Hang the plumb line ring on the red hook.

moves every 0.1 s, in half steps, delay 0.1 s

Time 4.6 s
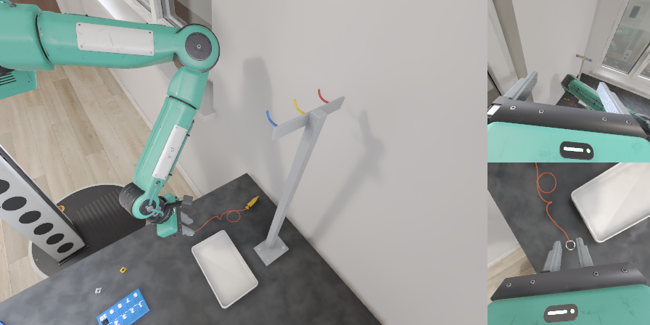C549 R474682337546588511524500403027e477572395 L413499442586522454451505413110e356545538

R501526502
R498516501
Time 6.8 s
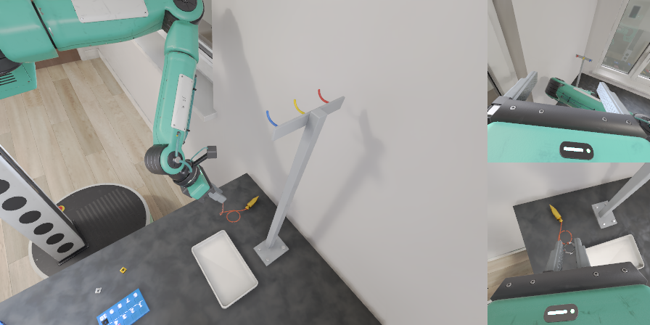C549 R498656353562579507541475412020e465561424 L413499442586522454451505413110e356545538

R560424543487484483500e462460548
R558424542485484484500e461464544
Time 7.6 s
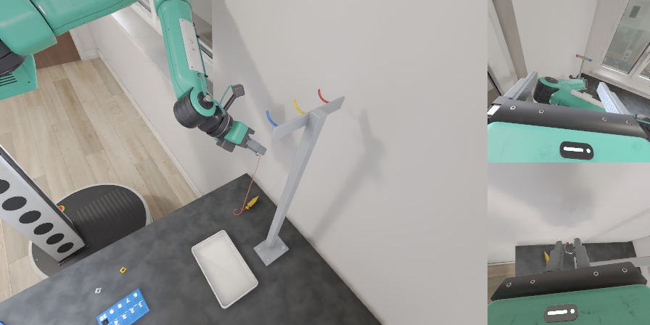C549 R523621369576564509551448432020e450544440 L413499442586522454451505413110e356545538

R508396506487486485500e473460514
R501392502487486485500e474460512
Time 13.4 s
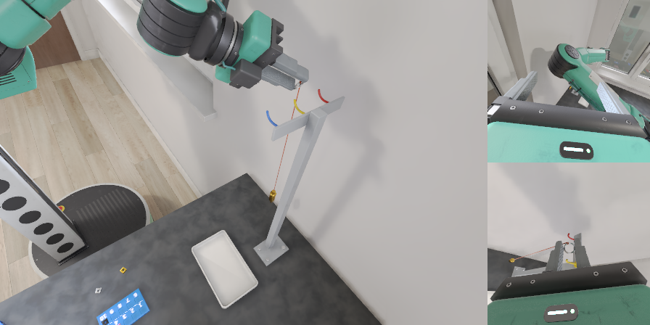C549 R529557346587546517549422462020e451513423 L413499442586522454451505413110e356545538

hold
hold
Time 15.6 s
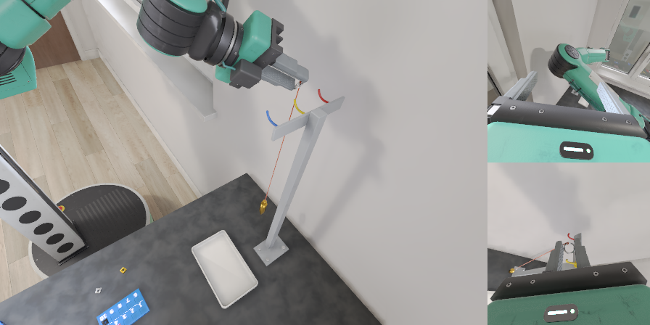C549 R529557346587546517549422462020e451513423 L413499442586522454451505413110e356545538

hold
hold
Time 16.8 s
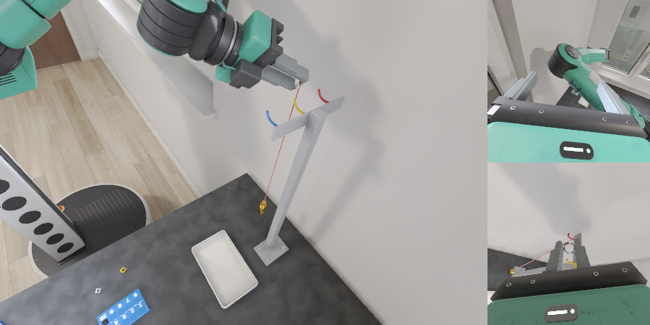C549 R529557346587546517549422462020e451513423 L413499442586522454451505413110e356545538

hold
hold
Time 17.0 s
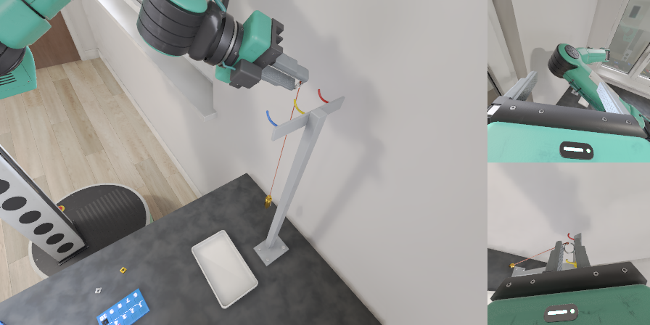C549 R529557346587546517549422462020e451513423 L413499442586522454451505413110e356545538

hold
hold
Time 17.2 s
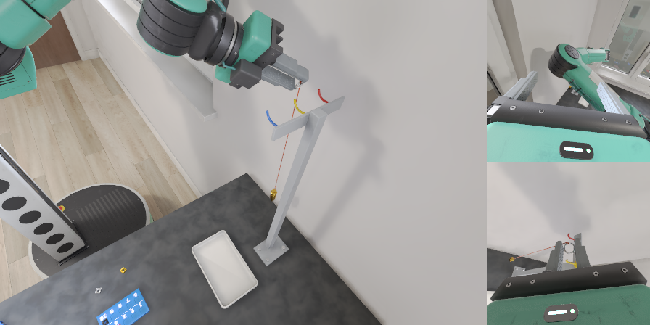C549 R529557346587546517549422462020e451513423 L413499442586522454451505413110e356545538

hold
hold
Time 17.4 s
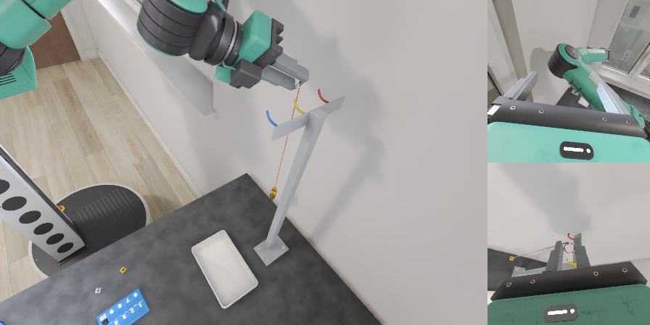C549 R529557346587546517549422462020e451513423 L413499442586522454451505413110e356545538

hold
hold
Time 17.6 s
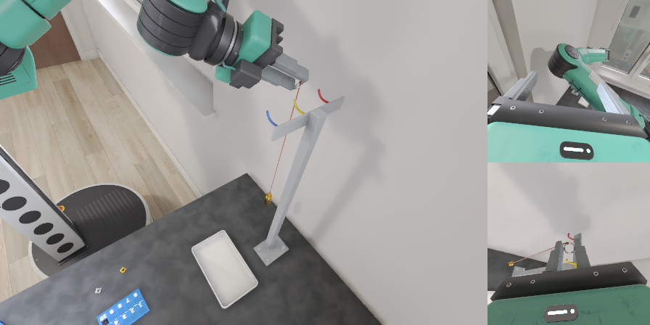C549 R529557346587546517549422462020e451513423 L413499442586522454451505413110e356545538

hold
hold
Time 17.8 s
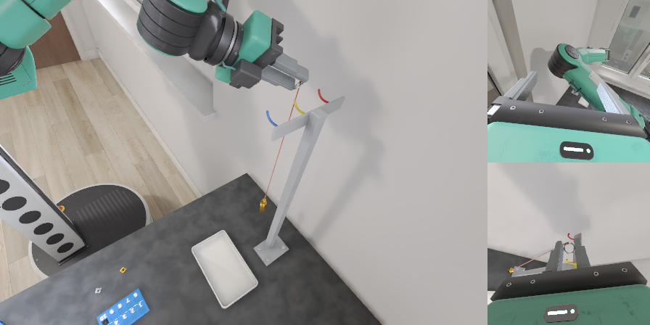C549 R529557346587546517549422462020e451513423 L413499442586522454451505413110e356545538

hold
hold
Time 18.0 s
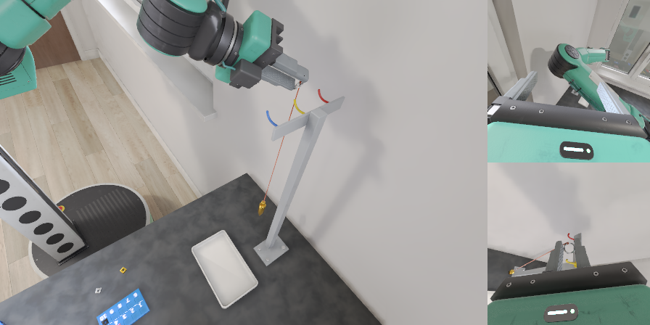C549 R529557346587546517549422462020e451513423 L413499442586522454451505413110e356545538

hold
hold
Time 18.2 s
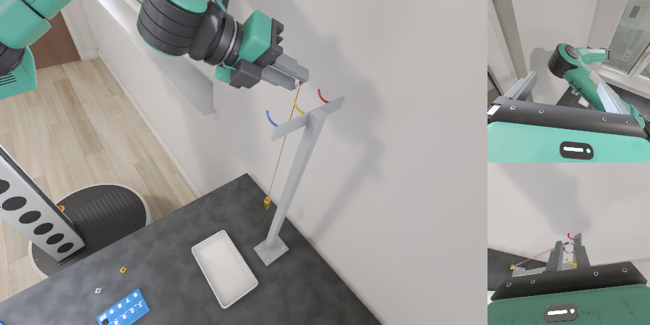C549 R529557346587546517549422462020e451513423 L413499442586522454451505413110e356545538

hold
hold
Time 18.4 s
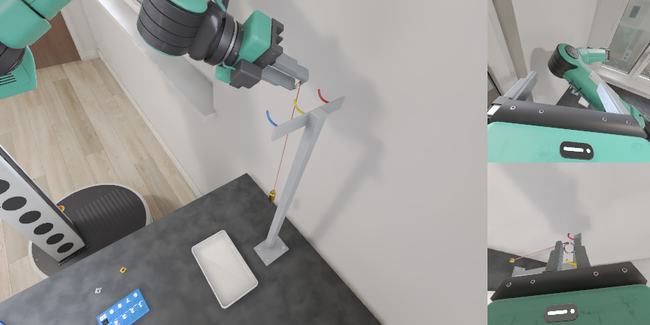C549 R529557346587546517549422462020e451513423 L413499442586522454451505413110e356545538

hold
hold
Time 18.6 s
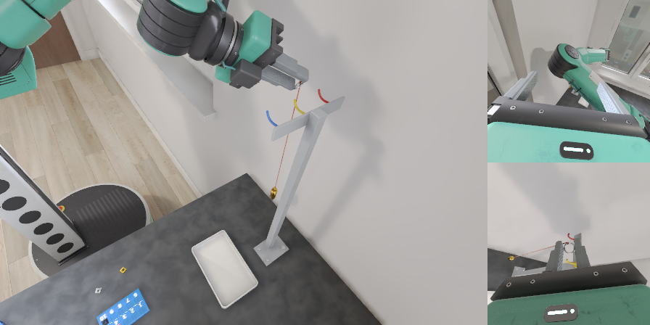C549 R529557346587546517549422462020e451513423 L413499442586522454451505413110e356545538

hold
hold
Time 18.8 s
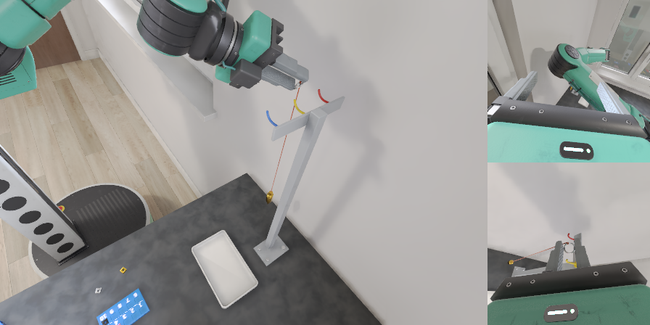C549 R529557346587546517549422462020e451513423 L413499442586522454451505413110e356545538

hold
hold
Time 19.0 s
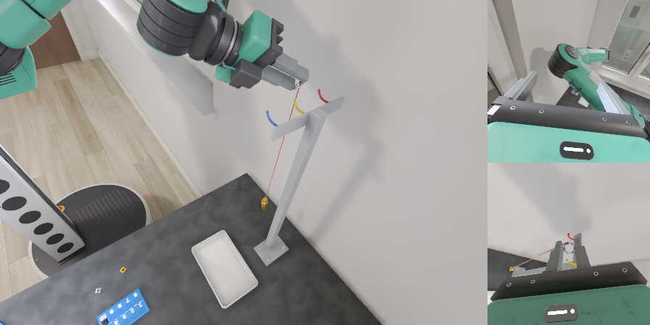C549 R529557346587546517549422462020e451513423 L413499442586522454451505413110e356545538

hold
hold
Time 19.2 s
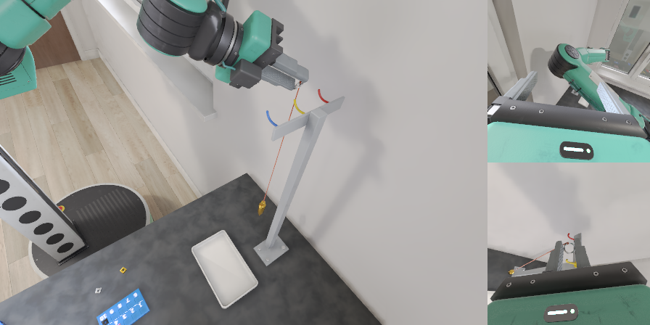C549 R529557346587546517549422462020e451513423 L413499442586522454451505413110e356545538

hold
hold
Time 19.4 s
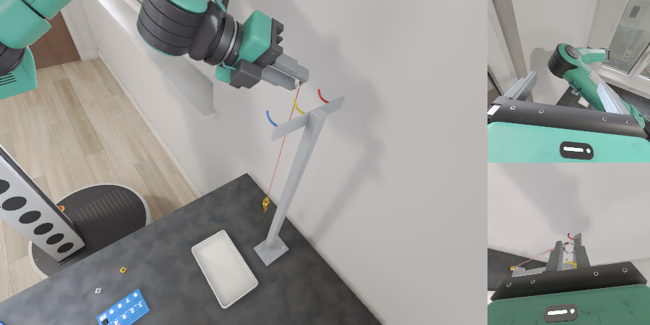C549 R529557346587546517549422462020e451513423 L413499442586522454451505413110e356545538

R501498504
R507498509e495500505
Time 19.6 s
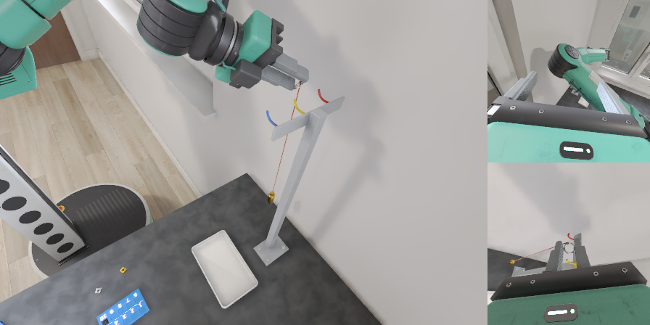C549 R529557346587546517549422462020e451513423 L413499442586522454451505413110e356545538

R515498515
R518500518
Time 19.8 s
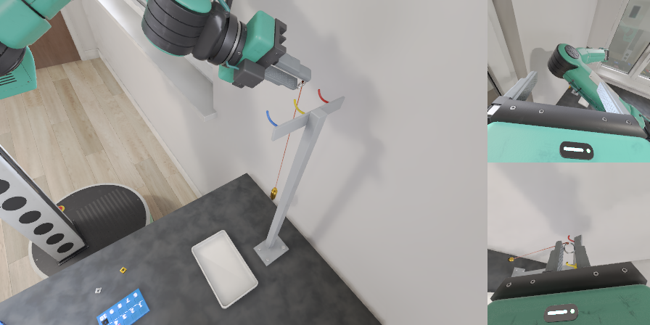C549 R530557348587546517549422462020e451513423 L413499442586522454451505413110e356545538

R521504517
R523506514
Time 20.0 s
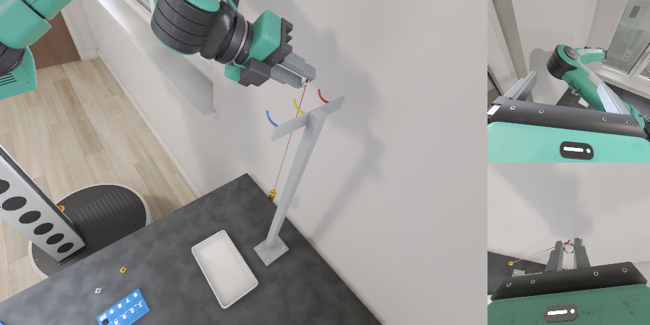C549 R533558350587546517549422462020e451514424 L413499442586522454451505413110e356545538

R519508507
R513506502
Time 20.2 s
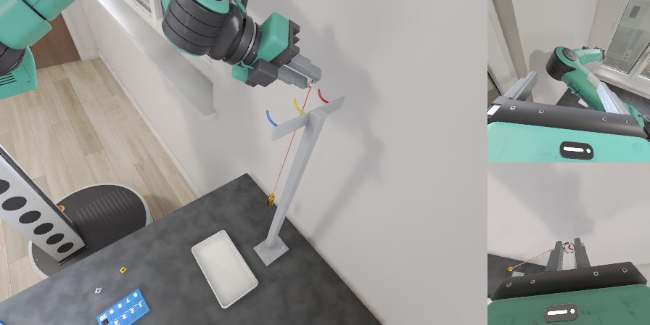C549 R536559351587546517549422462020e451516425 L413499442586522454451505413110e356545538

R508506500
R506506498
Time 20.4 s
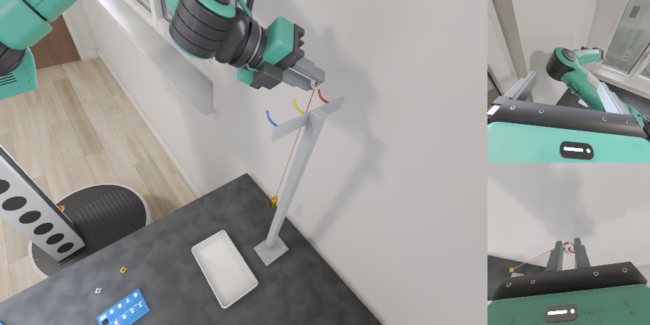C549 R538560351587546517549422462020e452517425 L413499442586522454451505413110e356545538

R505506496
R503506495e505502495
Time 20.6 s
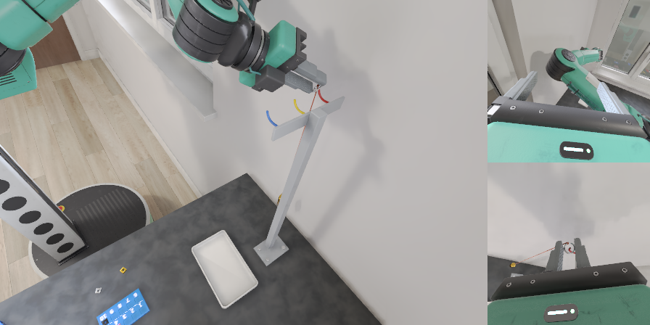C549 R539561351587546517549422462020e453518425 L413499442586522454451505413110e356545538

R503506495
R501504496
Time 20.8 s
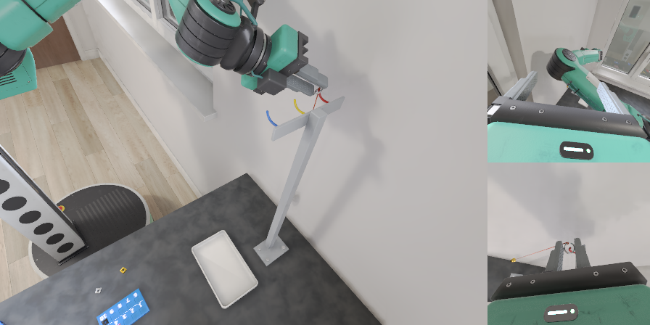C549 R539562350587546517549421462020e454518424 L413499442586522454451505413110e356545538

hold
R496498499
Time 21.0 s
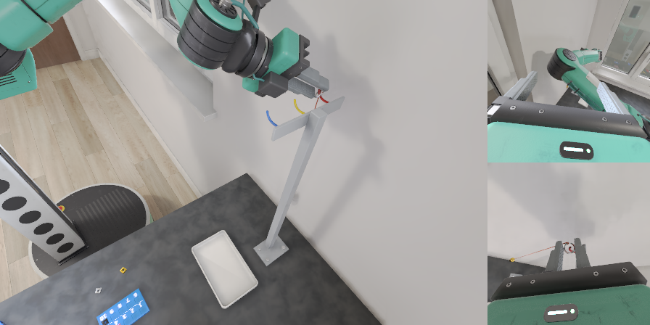C549 R540563350587546517549422462020e454518423 L413499442586522454451505413110e356545538

hold
hold
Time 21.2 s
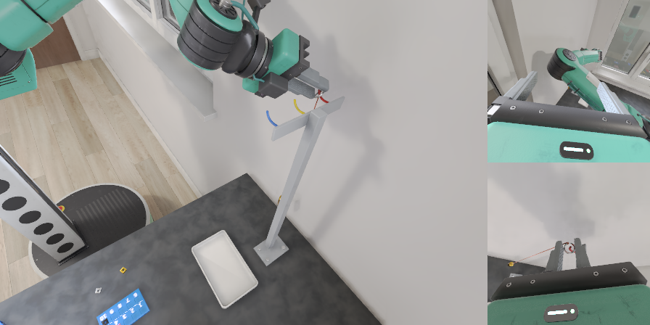C549 R540563350587546517549421462020e454518423 L413499442586522454451505413110e356545538

hold
hold
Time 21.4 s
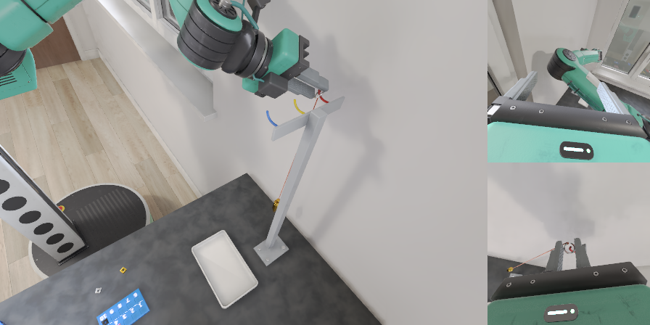C549 R540563350587546517549421462020e454518423 L413499442586522454451505413110e356545538

hold
hold
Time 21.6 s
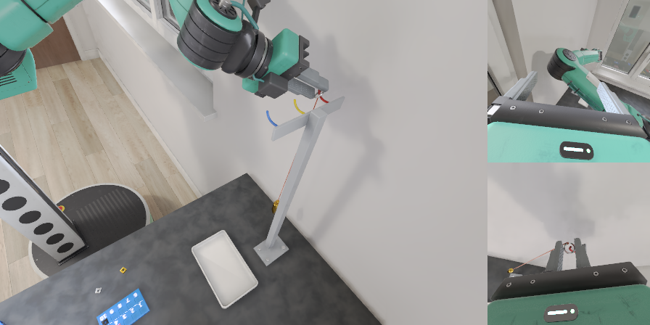C549 R540563350587546517549421462020e454518423 L413499442586522454451505413110e356545538

hold
hold
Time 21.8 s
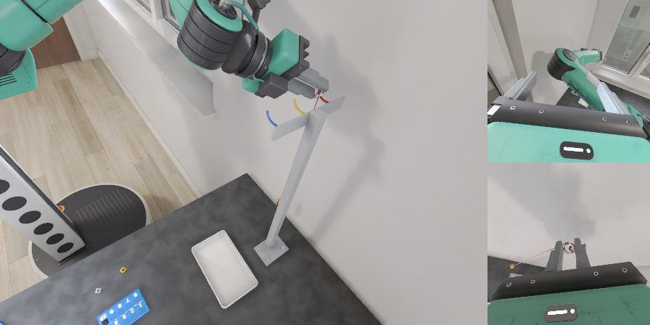C549 R540563350587546517549421462020e454518423 L413499442586522454451505413110e356545538

hold
hold
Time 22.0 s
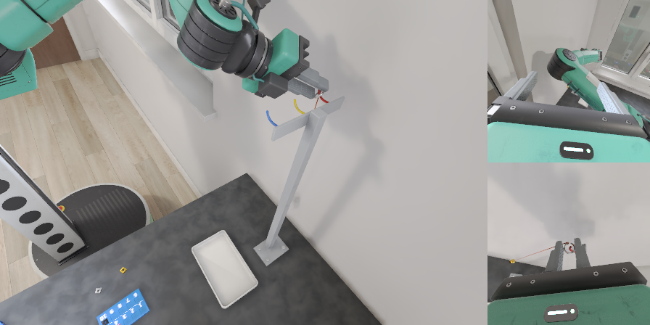C549 R540563350587546517549421462020e454518423 L413499442586522454451505413110e356545538

hold
hold
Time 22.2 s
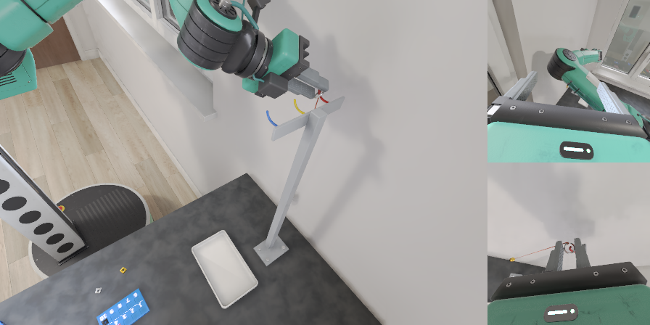C549 R540563350587546517549421462020e454518423 L413499442586522454451505413110e356545538

hold
hold
